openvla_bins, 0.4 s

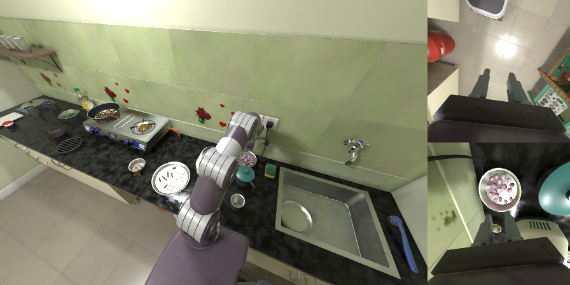R 209 33 915, -2 49 87, -25 84 -47, 28. L -498 551 388, -7 68 73, -26 69 -67, 39. Base. Head -69 46. Camera 867, 0 -70 -72

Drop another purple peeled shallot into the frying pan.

129 171 169 106 112 142 67 128 128 128 128 128 128 106 128 128 128 128 128
